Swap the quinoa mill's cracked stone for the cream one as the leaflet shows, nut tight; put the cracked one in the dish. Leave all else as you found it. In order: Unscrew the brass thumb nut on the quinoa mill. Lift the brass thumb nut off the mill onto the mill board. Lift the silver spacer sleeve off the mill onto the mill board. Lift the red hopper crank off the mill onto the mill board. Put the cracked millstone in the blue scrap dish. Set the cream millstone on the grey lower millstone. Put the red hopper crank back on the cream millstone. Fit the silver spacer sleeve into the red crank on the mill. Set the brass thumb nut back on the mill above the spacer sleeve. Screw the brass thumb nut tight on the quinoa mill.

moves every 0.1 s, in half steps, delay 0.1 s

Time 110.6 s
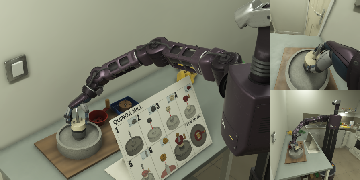C534 R442762573504592462401500489050t513508605i518571605m503571605r489566602l477567592e521690585

R503508497
hold
hold
hold
hold
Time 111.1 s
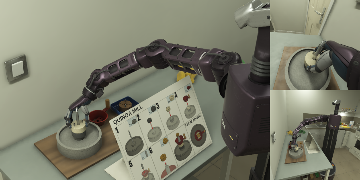C534 R443764573504592462401500489050t513508605i518571605m503571605r489566602l477567592e521692584

R502498499t500512499i499494500m500495499r501499500
Rt500501500i500500501m500499500r500500501
Rt500498500i500502500m500502500r500502500l500502500
R502494499t500496500i500504500m500504500r500504500l500504500
R502478506t500489500i500510500m500510500r500515499l500514497
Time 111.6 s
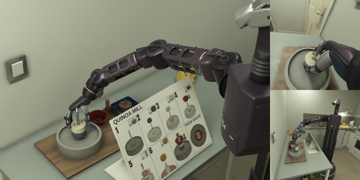C534 R442764573504592462401500489054t513506605i518573606m503573606r489567603l477568592e521692584

R504462515501504502500t500496500i500504500m500504500r500508500l501506500
R514466530504512505500t500489499i500511499m500512500r500515499l500510497
R525480544506520508500t500483495i500517494m500518495r500520496l500515492
R535496556509528514500i500515494m500516495
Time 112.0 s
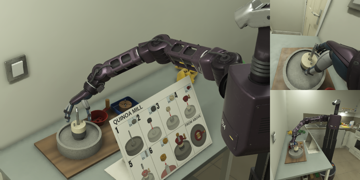C534 R443759577500593463400498494077t513495604i518585606m503584606r489583602l477580590e523688587

R542508561508532516500t500491496i500507496
R543516563508534516500i500504497m500502499
R542518561509534514500i500504497l499503497
R541518560509536511500i500504497
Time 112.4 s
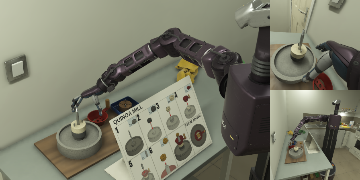C534 R450761590483594470402487515081t513483600i518593603m503597601r489597598l477591583e534685595

R540518555508536506500i500503497l499503498
R538516549510538502500i500503498l499503497
R535516543510536500500i500503498
R530516537509534495500i500503498
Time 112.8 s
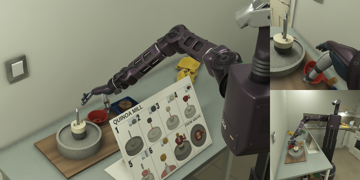C534 R458765601473594481409482538081t513483600i517593603m503596601r489597598l476593582e540684598

R524518529508530494500i500503498
R515516519506524495500i500503498
R509516511506516495500i500503497
R504510505503508497500
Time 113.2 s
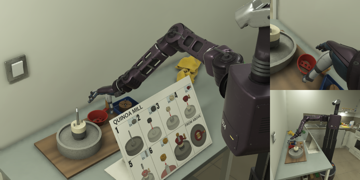C534 R462768608474596491418483554081t513483600i517593603m503596601r489597598l477593582e540682598

hold
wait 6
R500498497
R497498497
hold
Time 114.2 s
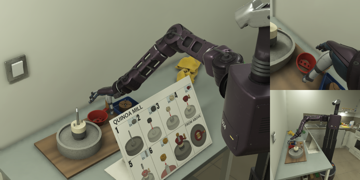C534 R462769608474596492418483555081t513483600i517593603m503596601r489597598l477593582e539683597

hold
R500498497
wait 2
R496518495500502500500
R491540492
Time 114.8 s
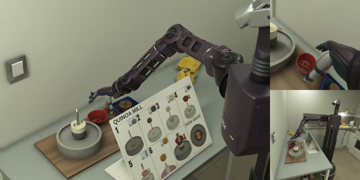C534 R462769608474596492419483555081t513483600i517593603m503596601r489597598l477593582e539683597

R487556490500502500500
R485556491500502500500
R489548493502504499500e480550478
R492536494t500504502i501492502m500495503r500493504l500494504
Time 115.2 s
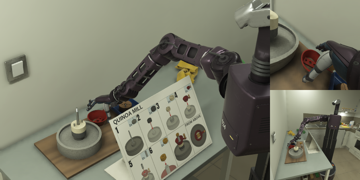C534 R459780607474596492419483557081t513483600i517593603m503596601r489597598l477593582e533690593

R497518497t500512505i500485503m500489504r500487504l500487508
Rt500512504i500493502m500488503r500487503
Rt500503501i500502499m500489501r500488501
Rt500499499i500501500m500493501r500494500
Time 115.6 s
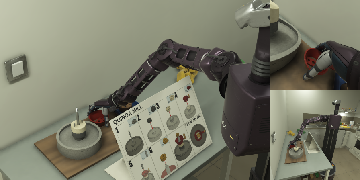C534 R458784606475596493420483557081t513489603i518587605m503585605r489584602l477580590e532695591

R499500498t499507502i499490502m500499501r501500500
Rt499519504i499486503m500498501r501499500l500501500
Rt499527504i500486502m500496500r500497500
Rt500525503r500497500
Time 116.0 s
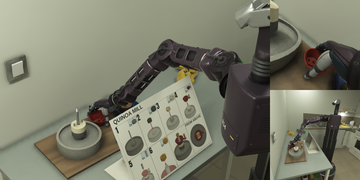C534 R458784606475596493420483557081t513490603i518585605m503583606r490582602l476580590e532695591

Rt499522502i499485502m500494500r500496500l500498501
Rt499519502i499484502r501495501
Rm501493500r501494501
R500484497
R499458496500504503500
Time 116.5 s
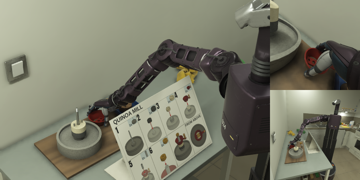C534 R458784606475596493420483557078t514494604i518586604m503583605r489582602l476580590e532695591

R498426494500508503500
R497404487500510500500t497518502i499483503l502499500
R494396477500512500500
R489394468500512500500
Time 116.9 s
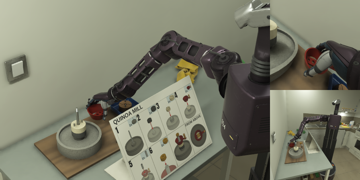C534 R457772606473596494423482561078t514494604i518586604m503583605r489581602l476579590e535686595

R484398459500512500500
R478404451499512498500
R473410442499512498500t496519502r501496500e490476500
R469414433500512500500
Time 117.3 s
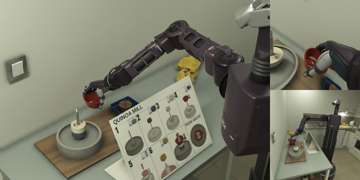C534 R455752599473596496428483568079t514493603i518586605m504583605r489581602l477579590e540679598

R464422424502512499500
R463432417502512499500
R463448417500512500500
R464466421500512500500
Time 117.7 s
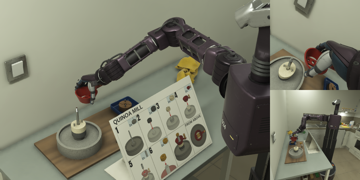C534 R448737585473596499434483573078t513493603i518586605m504583605r489581602l477579590e534675595

R470486434500510500500
R479506455500506500500t496518502r502495501
R491514476
R500510490
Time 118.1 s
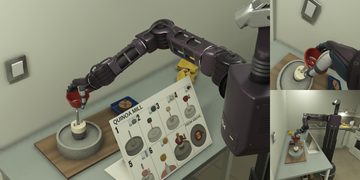C534 R442734572473596500439483578078t513493603i518586605m504583605r489581602l477579590e523674589

hold
hold
hold
hold
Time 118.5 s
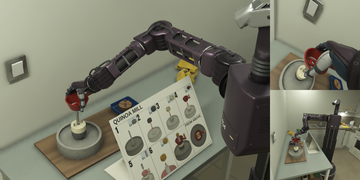C534 R442736571473596500439483578078t512493603i518585605m504583605r490582602l477579590e522675588

hold
Rt498517502i498484502m499493500r501496500
hold
R502498499500502500500
hold
Rr501495501
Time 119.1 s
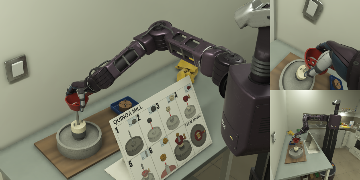C534 R442736571473596500440483578078t512493603i518585605m503583605r489582602l477579590e522675588

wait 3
R503496497
hold
hold
R503498497
hold
Rt499517503m501493501l500499501
R500500500503504497500
R498504501505508496500
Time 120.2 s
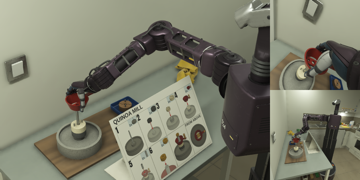C534 R442736571473596500440483578079t512493603i518585605m503583606r489581602l477579590e522675588

R497506500505510496500i499486502m500495500r502497500l501498501
R496506498503510497500l501500500e480496485
R499506498l501498501
R502508499502502499500
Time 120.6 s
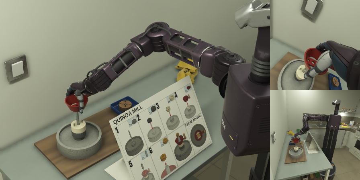C534 R441737572476597504445483581080t512491603i518584605m503582606r490581602l476579590e519675585

R504510499
R503510500t500519503l501500500
R502508499
R502510499
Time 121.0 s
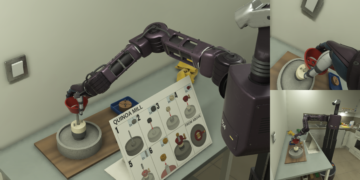C534 R441739572476597505445483582080t512491603i518584605m503582606r490581602l477579590e518675584

R503510497r501496500l500498501
R503510497
R502510496
R502510496
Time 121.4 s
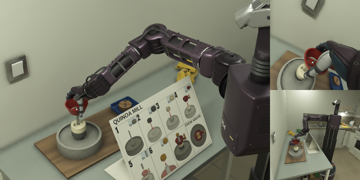C534 R441742572476597505445483582080t513491603i518585605m503582606r490581602l476579590e518676584

R503510497
R504508499
R503508500
R502510499
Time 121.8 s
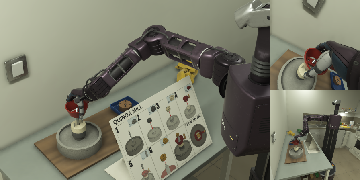C534 R441744572476597505445483582080t513491603i518585605m503582606r489581602l476579590e517677584

R502510499
R503510497
R503510497r501496501l501499500
R503510497
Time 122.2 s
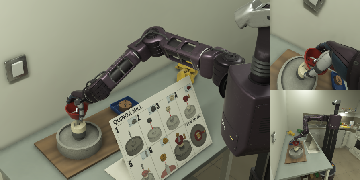C534 R441747572476597505445482582080t513491603i518585605m503582606r489581602l476579590e517678583

R503508497
R503508497
R502510499
R502510499
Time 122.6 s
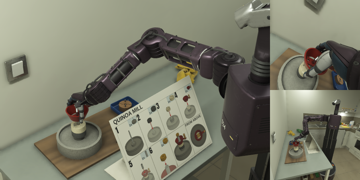C534 R441749572476597505445483582080t514491603i518585605m503582606r489581603l477578591e516679583

R502510499
R502508496t497518502r501497500l501501500
R503510497
R503510497
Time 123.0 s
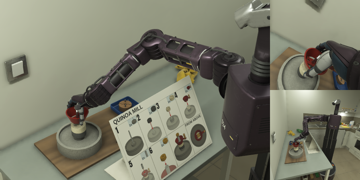C534 R441751572476597505445483582079t514492603i518585605m503582606r489581603l477578591e516681582

R502510499i498485502m500494500r501496500l501497501
R502508499
R503508497
R503510497t497515502r502494501
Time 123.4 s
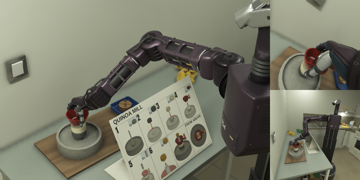C534 R441754572476597505445483582078t513494603i518585605m503583606r489581602l477579590e515682581

R503510497
R502510499
R502510499r502496500l501499500
R502508499e496500495
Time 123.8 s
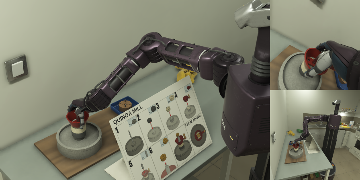C534 R441756572476597505445483582079t513493603i517585605m503583606r489581603l477579590e515683581

R503504497e497498497
Re495498497
Rr501495501
hold
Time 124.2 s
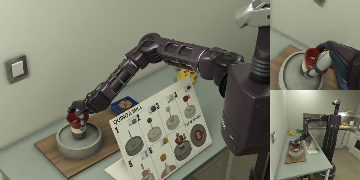C534 R441758572476597505445483582079t513493603i517585605m503583606r489581602l477579590e514683580

hold
Rt498508502i500492502m500497501r501497500l500499501
Rt500501500i500500501m500499500r500500499l500501500
R502500499t500498500i500502500m500502500r500502500l500502499
R503496497t500497500i500503499m500504500r500504500l500504498
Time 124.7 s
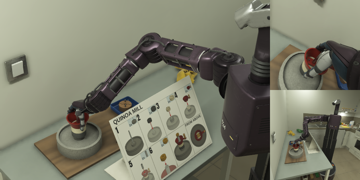C534 R441758572476597505445483582081t513491603i518588605m503583606r489582602l476580590e514683580

R507480496t500493498i500506497m500511497r501509499l500508496
R513460497t498489494i499513492m500517492r501518494l500519487
R524442501t500491494i500514491m501512494r501514494l500515490
R537434504t500496497i500507495m501504497r500507496l500508494
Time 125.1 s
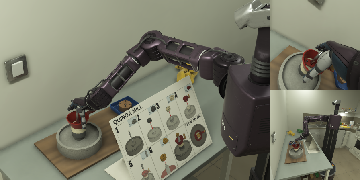C534 R442753572476597505445482582081t512480599i517596601m503597601r490597599l477592583e515681581

R545434505i500500499r500500499
R545442505t500502501i500498501
R538456505
R527470504t500501500
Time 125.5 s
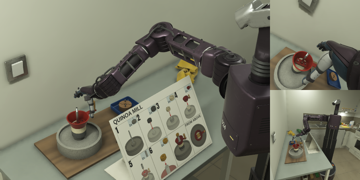C534 R450741573476597505445482582081t513479598i517599599m504599600r490599597l477596579e523677589

R514482501t500501500
hold
hold
hold
hold
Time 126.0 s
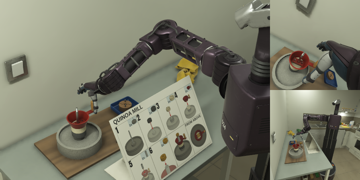C534 R453738574476597505445482582081t513481598i518598599m504599600r490599597l477596579e527676591

hold
Rt500500501i499498501m500494502r500499501
Rt500503503i498496503m500474500r499485503l500493505
Rt501506504i496493504m500450485r500449493l502468510
Rt500508504i496492504m501449469r502439468l505443495
Rm502468465r502458459l505447468
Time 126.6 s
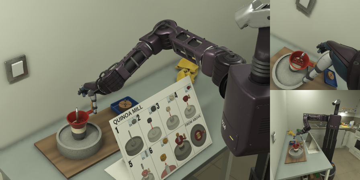C534 R453738574476597505445483582081t513483601i515595601m503569598r489576600l477585586e527676591

Rr502485468l503472464
hold
Rm500499497l501500492
R504498499t500510502i500495502r500500498l501500496
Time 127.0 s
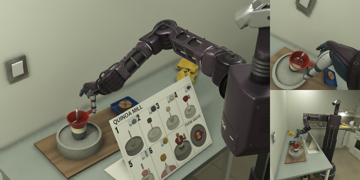C534 R453738574476597505445482582062t513489603i513589604m505537564r492534558l482533554e527676591

R513492503497490500500t500512501i500489501
R523484507496480498500t500515501i500489501l500500499
R537478511493470498500t500511500i500489500
R545474515492464499500t500511500i500488500
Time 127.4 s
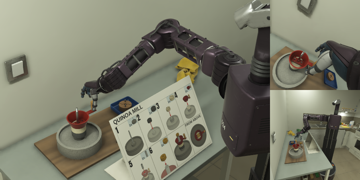C534 R454737574476597502440484579044t513501605i513578605m505537563r492534556l482533550e531675594

R548476518490460498500t500511500i500488500
R547478516490458498500t500501500i500499500
R547484516492460496500t500507499i500494499m500500499r500500499l500500499
R548490518492460496500t500501500i500495500l501500500
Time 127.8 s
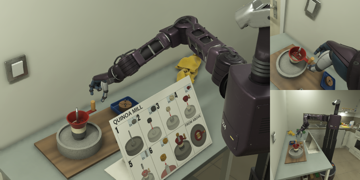C534 R463732578479597491422489561027t513512605i513567605m505537563r492534556l482533550e548676601

R548500518491460495500t500503500i500495500l501500500
R548510518489458496500t500505500i500495500
R541522516490458498500t501515497i502486497m500500498r500501498l500500498e554510503
R533534515490460498500t500504499i500496499m500500501r500500501l499500500
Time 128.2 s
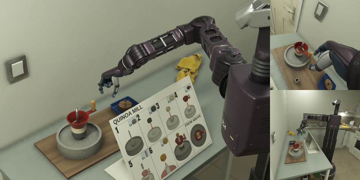C534 R473732581486597479408495538021t513516605i513562605m505537562r492534555l483533550e563677604

R522542511492460496500t499496501i499505501r500500501l500500501
R515550509492460496500l500500501
R508552504492460496500t500495501
R503554500492460496500
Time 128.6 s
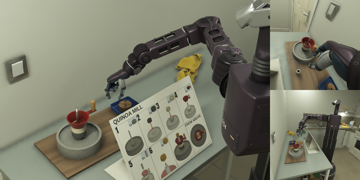C534 R478740584495595471401498511018t512518605i513561605m505537563r492534555l482533550e567678604

R499552498492460496500
R496552498492458499500
R495552497492458499500
R492548496493460498500
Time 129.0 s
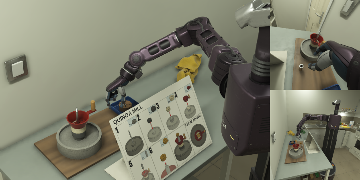C534 R479751584506593465401501484021t513516605i513562606m505537563r492534555l482533550e557679603

R491540495493466498500
R494534492494472499500
R498530491494476499500
R501524492496480498500
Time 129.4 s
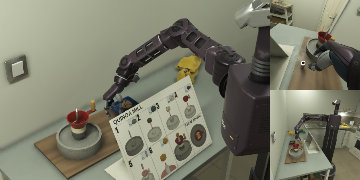C534 R478759584516591463408501461021t513516605i513562606m505537563r492534555l482533550e543679599

R502518493497486500500
R501510494
R502502496500498500500
hold
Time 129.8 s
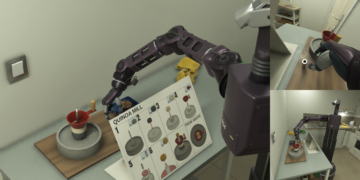C534 R478763583520591463412500452021t513516605i513562606m505537563r492534555l482533550e539685597

R502498499
hold
hold
hold
R505518491
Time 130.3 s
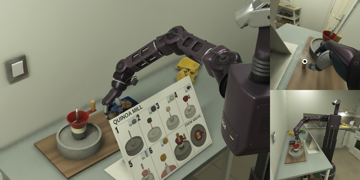C534 R478763583520591463412500452021t513516605i513562606m505537563r492534555l482533550e539685597

R510538481
R514554476
R514554476
R512546480
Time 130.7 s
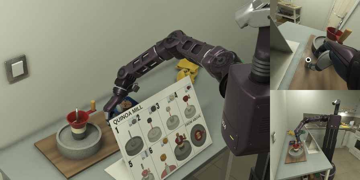C534 R479771580520590463412500452021t513516605i513562606m505537563r492534555l482533550e539689596

R509534482t500507500i500493500
R505518491t500505500i500494500
Rt501508498i501492498m500500498r500500499l500500499
Rt500505500i500493500m500500499r499500500l501500500
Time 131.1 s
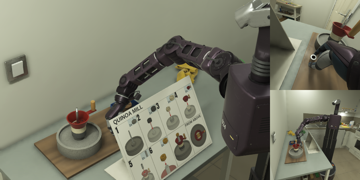C534 R481777577520590463412500452013t513521605i513557606m505537563r492534555l482533550e539694595

Ri500495500m500500501r500500501e503508500
Rt500498500i500501500m500500501
Rt500503499i501497498r500500499l500500499
R500498497t501508497i501493497m500500497r500500497l500500498
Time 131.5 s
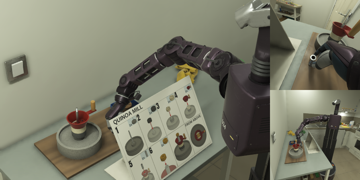C534 R481777577520591463412500452010t513523604i513554605m505537563r492534556l483533550e539694595

Rt501507498
Rt501507498i501493498r500500497l501500498
Rm500500497l501500498
R500492497t500507499r500500498
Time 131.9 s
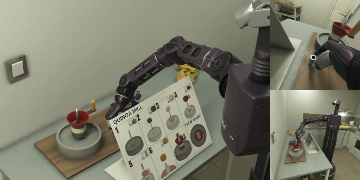C534 R481777577520591463412500452008t513525604i513553604m505537560r492534552l483533548e539694595

R500468497500508500500m500500497r500500498l500500498
R499436498500516500500
R490406498500528500500m500500497r500500498l500500498
R482388497500534500500
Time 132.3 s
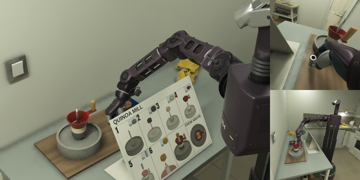C534 R480769577518591462409500458008t513525604i513553605m505537556r492533550l482533545e542690597

R468384495500540500500
R455388493500542500500t501508498m500501498r500501498l500501499
R440396490497542500500
R427404490497540500500
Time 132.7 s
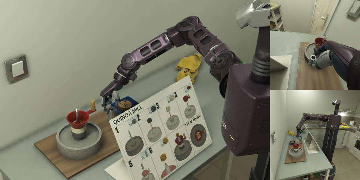C534 R473748577507591459401500484008t513525604i513553605m505537553r492534548l482534544e550677602

R416414489497540500500
R410428488500542500500
R409444489500540500500r499501499l500501499
R412458490500536500500
